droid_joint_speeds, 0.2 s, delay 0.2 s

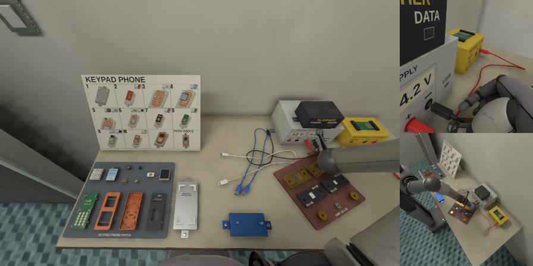R joints 144 44 -22 112 -157 -40 -157, 460 -477 42, 62 0 -78, 1 -100 0, 9, tips 12 24 104, 13 55 105, 5 37 62, -8 34 55. Torso joints 741. Base. Camera 125 -3 586, 61 0 -79, 0 -100 0

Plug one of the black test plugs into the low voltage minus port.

[-0.05, -0.03, 0.04, 0.01, 0.07, -0.04, 0.01, 0.98, 0.000, 0.000, 0.000, 0.000, -0.009, 0.000, 0.000, 0.000, 0.000, 0.000, 0.000, 0.000, 0.000, 0.000, 0.000, 0.00]
